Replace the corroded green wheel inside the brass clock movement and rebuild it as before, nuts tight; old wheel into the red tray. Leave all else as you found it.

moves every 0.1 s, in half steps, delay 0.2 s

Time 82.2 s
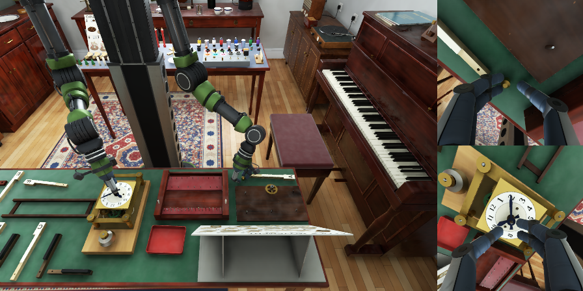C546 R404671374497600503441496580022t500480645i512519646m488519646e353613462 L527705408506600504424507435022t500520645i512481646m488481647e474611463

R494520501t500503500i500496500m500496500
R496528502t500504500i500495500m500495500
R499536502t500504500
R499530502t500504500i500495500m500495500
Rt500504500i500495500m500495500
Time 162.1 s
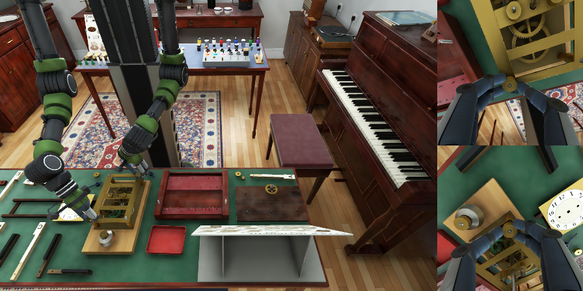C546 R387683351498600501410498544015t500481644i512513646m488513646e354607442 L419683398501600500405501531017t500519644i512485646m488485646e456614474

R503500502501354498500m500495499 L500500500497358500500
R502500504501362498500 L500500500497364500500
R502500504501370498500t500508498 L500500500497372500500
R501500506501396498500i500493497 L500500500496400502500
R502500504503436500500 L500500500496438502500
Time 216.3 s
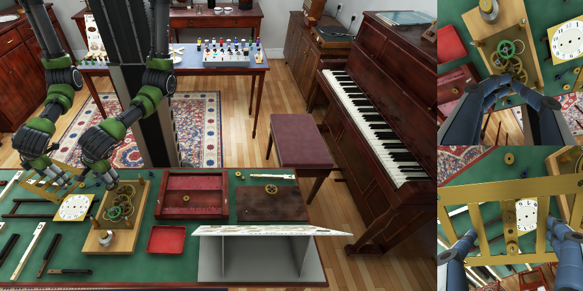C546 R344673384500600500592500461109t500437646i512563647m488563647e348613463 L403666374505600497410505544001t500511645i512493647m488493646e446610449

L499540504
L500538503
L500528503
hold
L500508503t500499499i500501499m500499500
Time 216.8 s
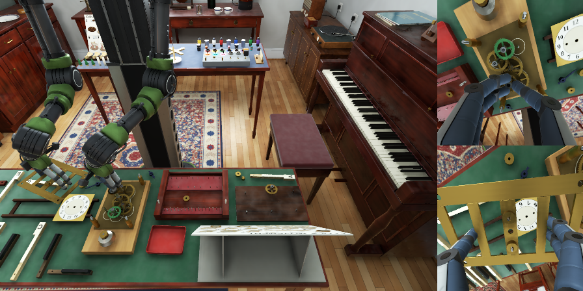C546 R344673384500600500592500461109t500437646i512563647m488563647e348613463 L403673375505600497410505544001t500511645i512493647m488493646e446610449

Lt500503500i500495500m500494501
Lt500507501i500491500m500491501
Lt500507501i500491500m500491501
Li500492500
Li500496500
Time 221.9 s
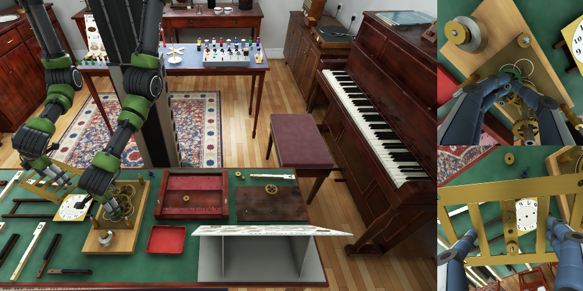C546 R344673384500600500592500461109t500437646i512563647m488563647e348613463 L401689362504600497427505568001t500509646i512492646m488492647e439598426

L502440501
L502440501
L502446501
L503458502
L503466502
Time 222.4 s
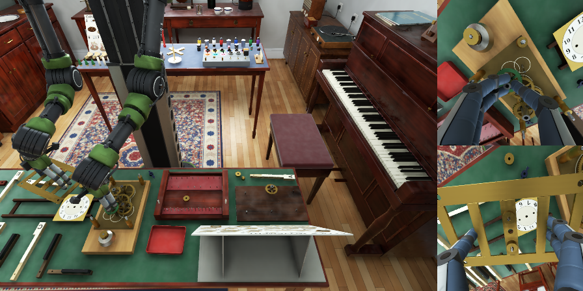C546 R344673384500600500592500461109t500437646i512563647m488563647e348613463 L402679361504600496427505568000t500509646i512492646m488491647e440601430

L511462498500494500500
L523456492500488500500
L543462485500476500500
L561476478500464500500
L575490473502456501500
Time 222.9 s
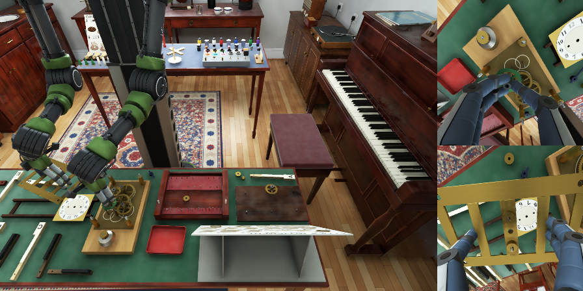C546 R344673384500600500592500461109t500437646i512563647m488563647e348613463 L403671361504600496425505566000t500509646i512491646m488491647e441602433

L580496469500452500500
L581500468500452500500
L581500468500452500500
L581500468500452500500
L581500468500452500500
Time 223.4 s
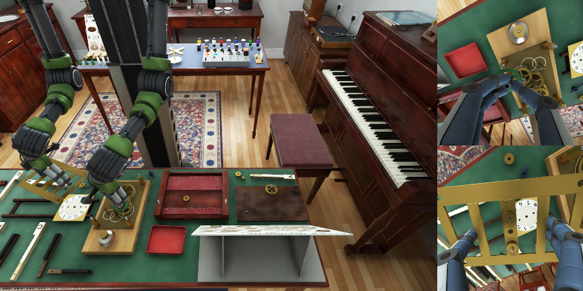C546 R344673384500600500592500461109t500437646i512563647m488563647e348613463 L417668355504600498410505542000t500509646i512491646m488491647e447604434

L581502468500452500500
L581502468498454499500
L581500468498454499500
L580502469498452499500
L580508469498452499500
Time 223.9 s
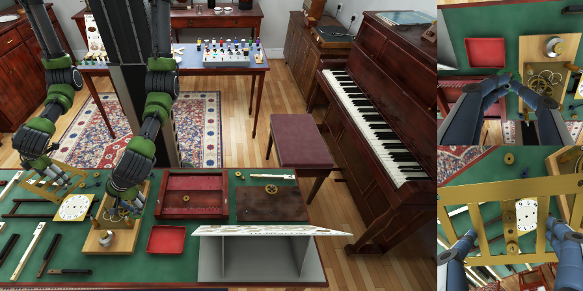C546 R344673384500600500592500461109t500437646i512563647m488563647e348613463 L433668349504600500401504511000t500509646i512491646m488491647e453604433

L579522471498452499500
L573552472498458499500
L561582478500464500500
L541594485498476499500
L523588492
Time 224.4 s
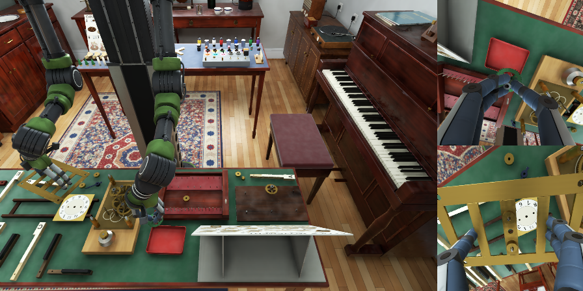C546 R344673384500600500592500461109t500437646i512563647m488563647e348613463 L448671342505600501402505478000t500509646i512491646m488491647e459603431

L510562497
hold
L500514503
hold
L500502503500500500500
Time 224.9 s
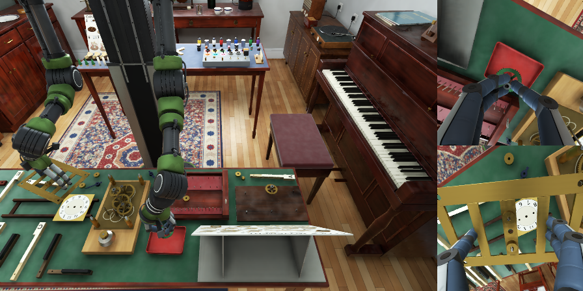C546 R344673384500600500592500461109t500437646i512563647m488563647e348613463 L454686340505600501405505468000t500509646i512491646m488491647e461599426

L500502503
hold
hold
hold
L493520500
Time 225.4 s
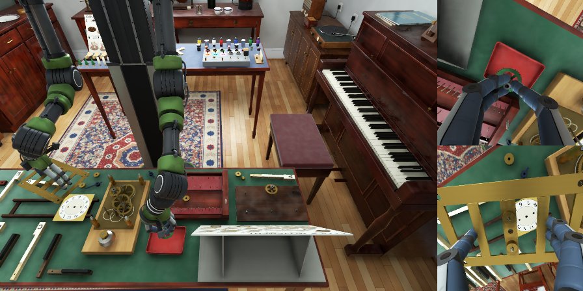C546 R344673384500600500592500461109t500437646i512563647m488563647e348613463 L454687340505600501405505468000t500509646i512491646m488491647e461599426

L487538498
L487544498
L491540498
L496534499
L499528502
L500520503
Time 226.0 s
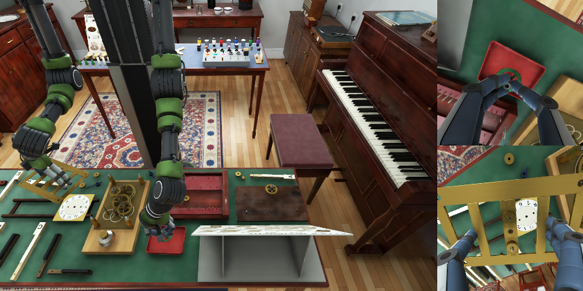C546 R344673384500600500592500461109t500437646i512563647m488563647e348613463 L452693340505600501405505468000t500509646i512491646m488491647e460596421

Li500503499
Lt500499498i500500499m500502498
Lt500505499i500495500m500495499
Lt500510499i500491500m500491499
Lt500510500i500491501m500491500
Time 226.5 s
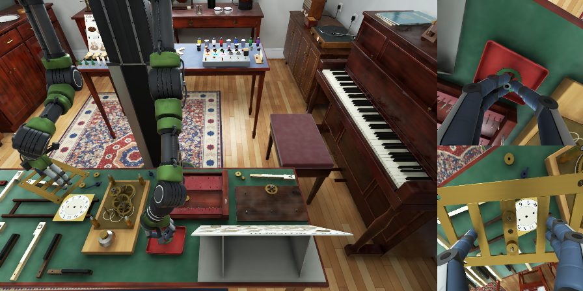C546 R344673384500600500592500461109t500437646i512563647m488563647e348613463 L452696339505600501405505468001t500509646i512491646m488491647e461593417

Li500493500m500493500
Lt500503500i500497500m500497500
Li500499500m500499500
hold
hold
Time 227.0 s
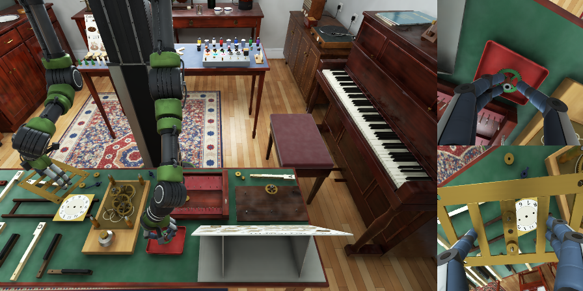C546 R344673384500600500592500461109t500437646i512563647m488563647e348613463 L452696339505600501405505468020t500519645i512482646m488482646e461593417

L500484500
L500470500
L499462502
L499460504
L500446503t500497499i500503499m500502499
L502428504t500501500i500499500m500499500
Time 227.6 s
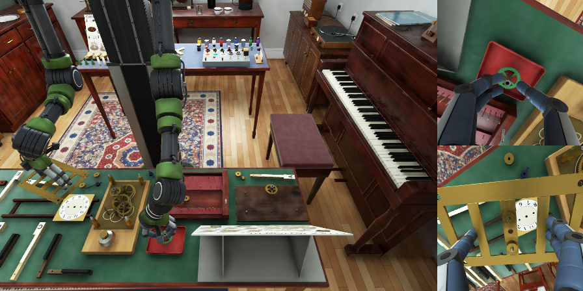C546 R344673384500600500592500461109t500437646i512563647m488563647e348613463 L452692339505600501405505468021t500519645i512482646m488482646e460596420

L514406508500498500500t500498499i500502499m500502499
L533396516500494500500t500497500i500502500m500502500
L565418533500488500500
L598450549500484500500t500498500i500502500
L622480560502480501500t500502501i500498501m500499501
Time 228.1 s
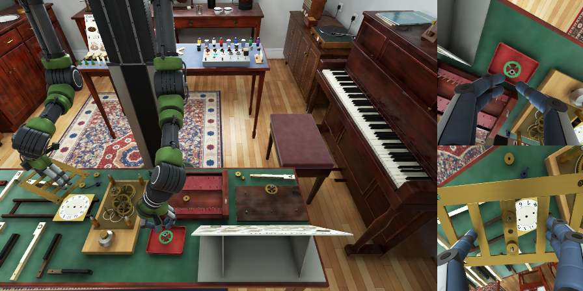C546 R344673384500600500592500461109t500437646i512563647m488563647e348613463 L454676340505600501406505467016t500517644i512484646m488483646e460602429

L633494563502478501500
L634500564501478498500
L634500564501478498500i500499500
L634500564501478498500
L633500566500478500500
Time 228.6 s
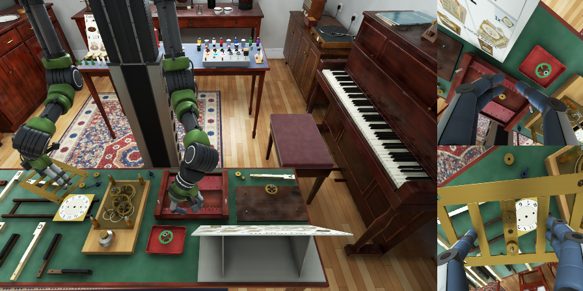C546 R344673384500600500592500461109t500437646i512563647m488563647e348613463 L478671352504600502411505454018t500518645i512483647m488483647e466607441

L633502566500478500500
L634502564501478498500
L634502564501478498500
L634502564501478498500
L633500566501478498500
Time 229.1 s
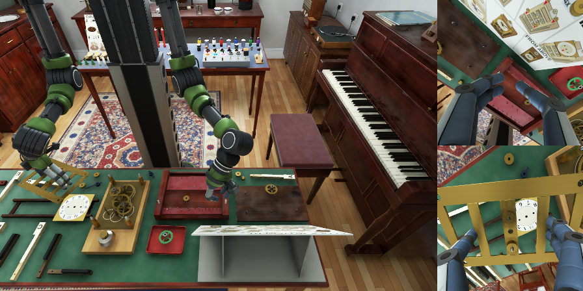C546 R344673384500600500592500461109t500437646i512563647m488563647e348613463 L505671365504600502419504441018t500518645i512482647m488483647e472608447

L633500566501478498500
L633500566501478498500
L633500566500478500500
L634500564498478499500
L631506562500478497500
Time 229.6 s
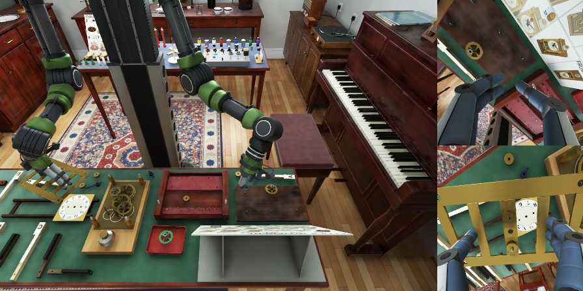C546 R344673384500600500592500461109t500437646i512563647m488563647e348613463 L532671377503600504429505429018t500518645i512482647m488483647e481607450

L611534555501482498500
L587564544501486498500
L551584528
L525586516
L508564506
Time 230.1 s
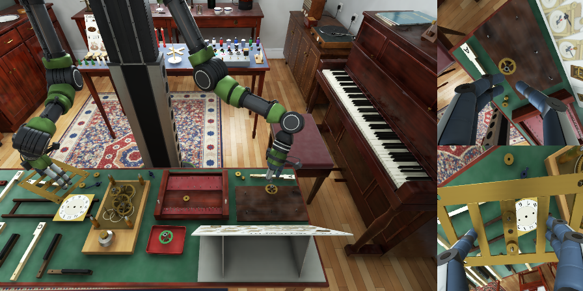C546 R344673384500600500592500461109t500437646i512563647m488563647e348613463 L555677388503600504439505421018t500518645i512482647m488483647e494602449

L500538503
hold
hold
hold
hold
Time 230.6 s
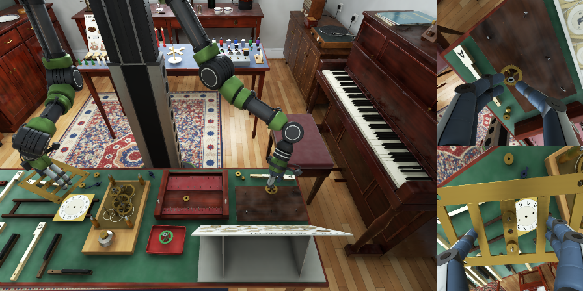C546 R344673384500600500592500461109t500437646i512563647m488563647e348613463 L556687389503600504440505420018t500518645i512482647m488483647e500598446

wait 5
L496500502
hold
hold
hold
L496514502
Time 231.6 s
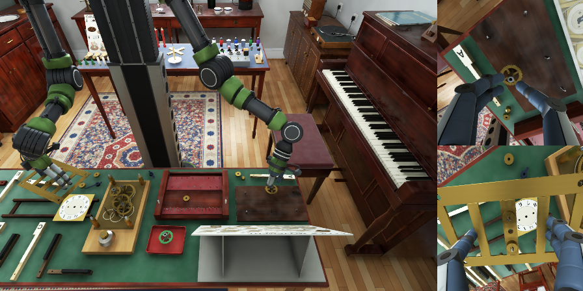C546 R344673384500600500592500461109t500437646i512563647m488563647e348613463 L556687389503600504440505420018t500518645i512482647m488483647e499598447

L492526501
L492530501
L494524501
L497520500
L499518502t500496500i500504500m500504500
L499518502t500495500i500505500m500505500
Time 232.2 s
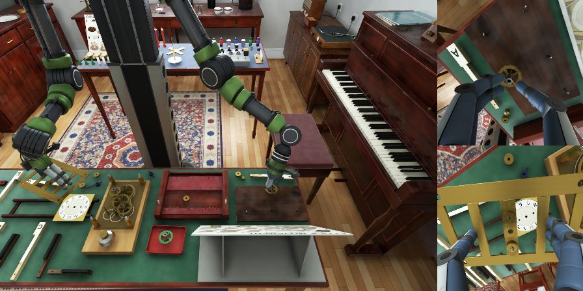C546 R344673384500600500592500461109t500437646i512563647m488563647e348613463 L555691389503600504440505420018t500518645i512482647m488483647e500597445

L499518502t500495500i500505500m500505500
L499514502t500495500i500505500m500506500
Lt500495500i500505500m500505500
Lt500495500i500505500m500506500
Lt500499500i500501500m500506500
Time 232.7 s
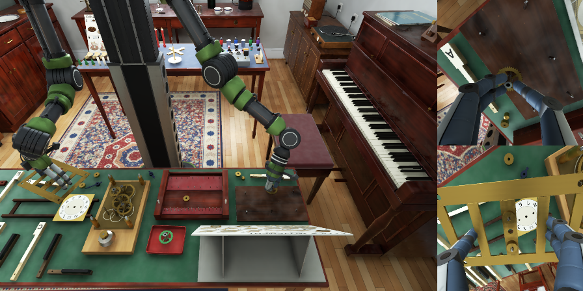C546 R344673384500600500592500461109t500437646i512563647m488563647e348613463 L555695389503600504440505420008t500513646i512487647m488488647e503595444

Lt500498499i500502499m500502499
Lt500495497i500504498m500503498
Lt500496498i500503499m500500499
Lt500495499i500504499m500502499
Lt500496499
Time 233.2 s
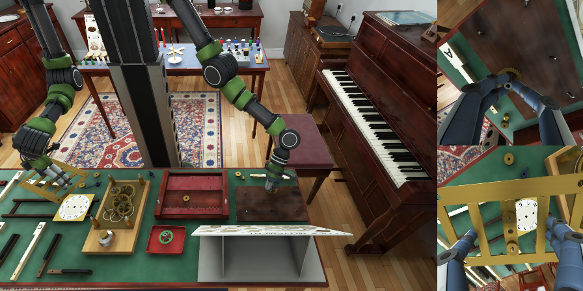C546 R344673384500600500592500461109t500437646i512563647m488563647e348613463 L555695389503600504440505420002t500510646i512490647m488492647e503595444

Lm500503499
L500492503
L500478503
L500464503
L499456502
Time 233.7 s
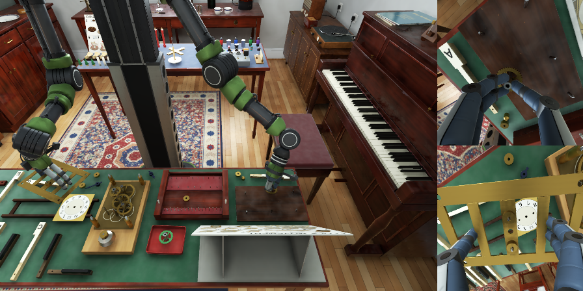C546 R344673384500600500592500461109t500437646i512563647m488563647e348613463 L555695389503600504440505420001t500510646i512490647m488492647e503595444

L499456502
L497464500i500505498
L499460502t500496498
L499444502m500503499
L481426499500504500500
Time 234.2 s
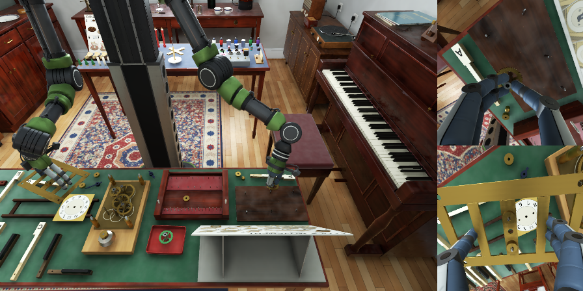C546 R344673384500600500592500461109t500437646i512563647m488563647e348613463 L555687389504600504440505420001t500510646i512490647m488492647e498599447

L452416494500514500500
L414430489499526502500
L383454483499536502500
L365478480500542503500
L357494479500546503500
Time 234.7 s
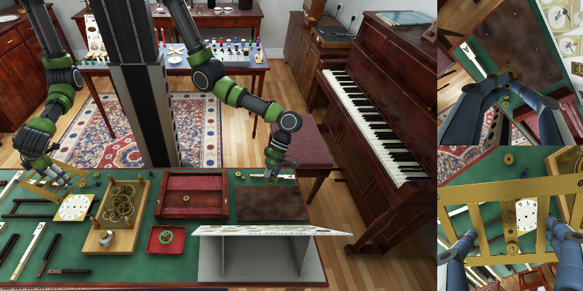C546 R344673384500600500592500461109t500437646i512563647m488563647e348613463 L552675388504600504437505423000t500509645i512490647m488493646e491604451

L355500478500546503500
L354500479499546502500
L354500479499546502500
L354500479499546502500
L354500479499546502500
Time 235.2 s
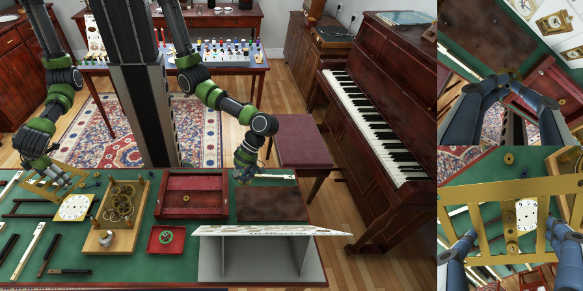C546 R344673384500600500592500461109t500437646i512563647m488563647e348613463 L522671383504600502415504447000t500509645i512490647m488493646e476609454

L354500479499546502500
L354502479499546502500
L355500478499546502500
L355502478499546502500
L355500478499546502500
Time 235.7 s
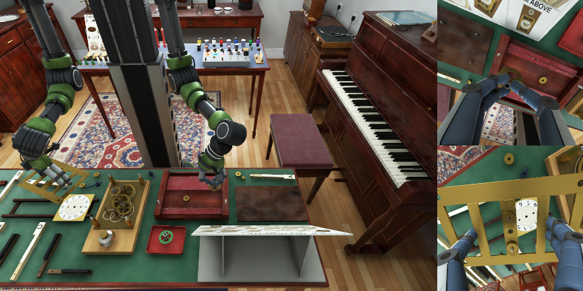C546 R344673384500600500592500461109t500437646i512563647m488563647e348613463 L493671378504600501403504476000t500509645i512490647m488493646e466612457

L355500478499546502500
L354500479499546502500
L355500478500546500500
L355500478500546500500
L355500478500546500500
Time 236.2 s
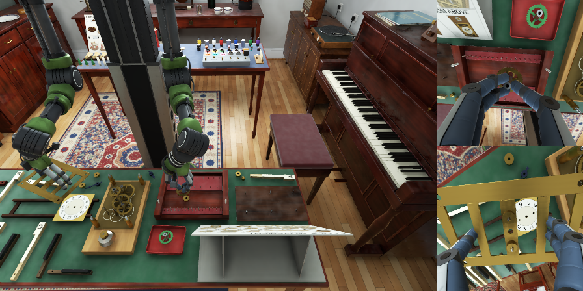C546 R344673384500600500592500461109t500437646i512563647m488563647e348613463 L467671373504600499400504505000t500509645i512490647m488493646e461612456

L354502479499546502500
L355500481499546502500
L355500481499546502500
L355500481500546500500
L355500478500546500500i500506497m500501499
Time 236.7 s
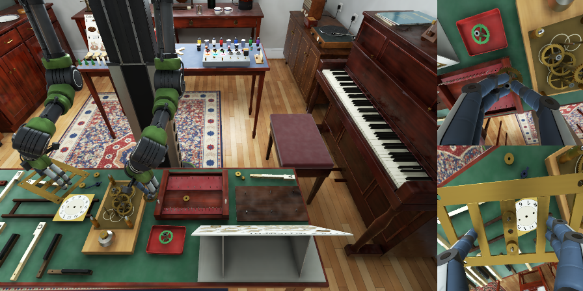C546 R344673384500600500592500461109t500437646i512563647m488563647e348613463 L435671367504600498408505539000t500509645i512490647m488493646e454610448

L368504480500542500500
L390510484500534500500
L423512490499524502500
L455510497499514502500
L480506500
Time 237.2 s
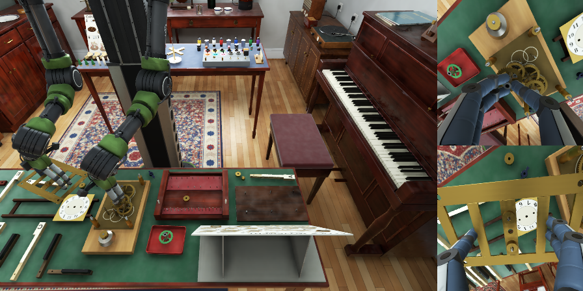C546 R344673384500600500592500461109t500437646i512563647m488563647e348613463 L408672362504600497424505565000t500509645i512490646m488493646e444604435

hold
L499502502
hold
hold
hold
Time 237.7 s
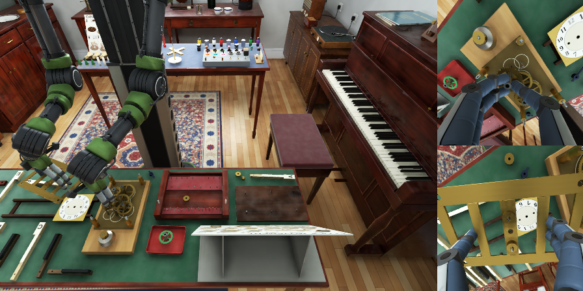C546 R344673384500600500592500461109t500437646i512563647m488563647e348613463 L402673362504600496428505569000t500509645i512490646m488493646e441602432

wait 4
L503500502
hold
L503502502
L503502502
hold
hold
Li500505498m500500501
L500506503
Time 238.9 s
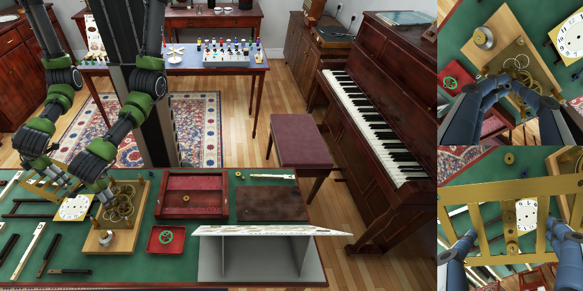C546 R344673384500600500592500461109t500437646i512563647m488563647e348613463 L402673362504600496428505569000t500509645i512490646m488493646e441602432

L498518503
L498528503
L499530502m500502499
L500524503
hold
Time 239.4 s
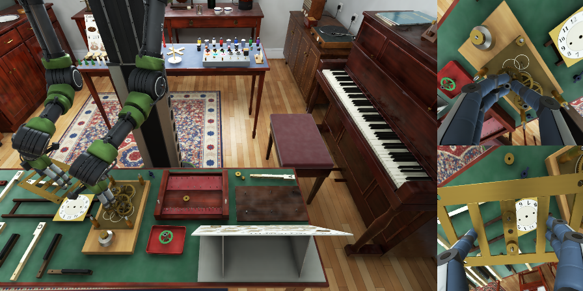C546 R344673384500600500592500461109t500437646i512563647m488563647e348613463 L402675362503600496428505569000t500509645i512491646m488492647e441602432

L502508501
hold
L502502501
hold
L500502503
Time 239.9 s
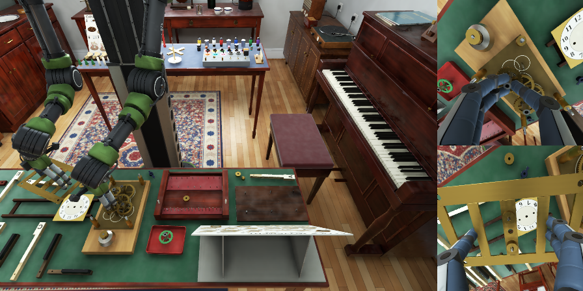C546 R344673384500600500592500461109t500437646i512563647m488563647e348613463 L402679362504600496428505569000t500509645i512491646m488493647e440601431

L500512503
L499524504
L498534503
L499542504
L500544503
L500542503
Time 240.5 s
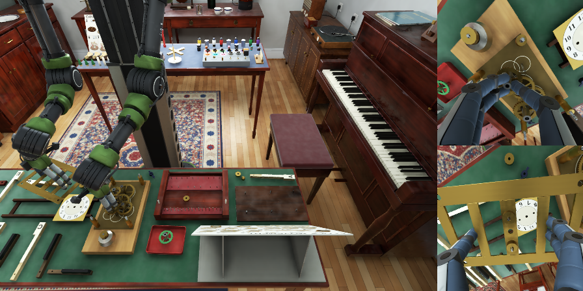C546 R344673384500600500592500461109t500437646i512563647m488563647e348613463 L402682362504600496428505569000t500509645i512491646m488493647e440600430

L502528501
L502518501t500497500i500504499
Lt500499500i500501500m500501500
Lt500501500i500499500m500499500
Lt500502499i500498500m500497500
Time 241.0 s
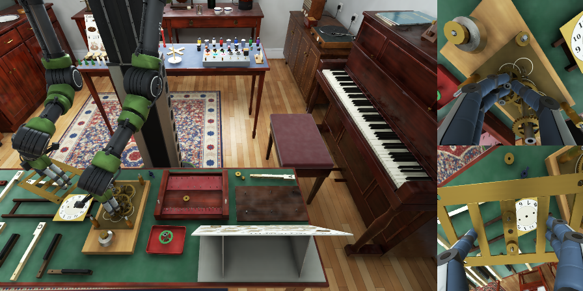C546 R344673384500600500592500461109t500437646i512563647m488563647e348613463 L402689362504600496428505569000t500509646i512490647m488493647e439598427

Lt500503499i500497499m500496500
Lt500504500i500496500m500495500
Lt500506500i500493500m500490500
L500500503i500493500m500491500
Lt500504500i500497500m500494500
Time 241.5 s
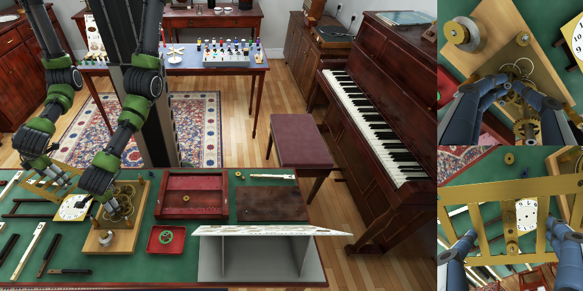C546 R344673384500600500592500461109t500437646i512563647m488563647e348613463 L402689362504600496428505569008t500513645i512487646m488489646e439598427

Lm500498500
Li500501500
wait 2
L502484501
L502470501
L502462501
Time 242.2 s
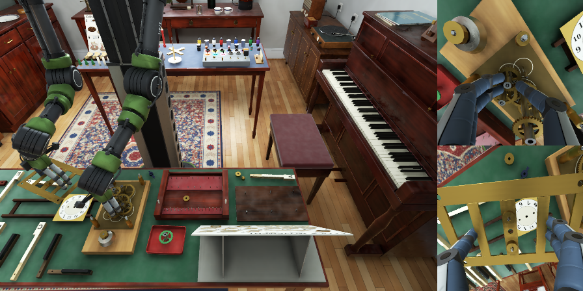C546 R344673384500600500592500461109t500437646i512563647m488563647e348613463 L402689362504600496428505569018t500518645i512483646m488482646e439598427

L502462504t500501500
L500454503
L501442506500498500500
L503434520500488500500
L506432539500478500500
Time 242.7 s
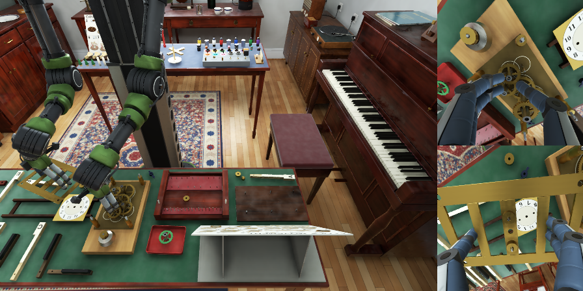C546 R344673384500600500592500461109t500437646i512563647m488563647e348613463 L402681362503600496428505569019t500519645i512483646m488482646e440601430

L509446556500468500500
L508466563500462500500
L509482559500464500500
L507492548502470501500
L505496531502480501500
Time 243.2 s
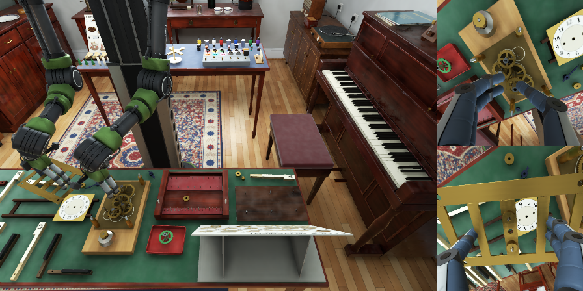C546 R344673384500600500592500461109t500437646i512563647m488563647e348613463 L403670370504600496417506556019t500519645i512483646m488482646e444607442

L504500518
hold
L501502506
hold
hold
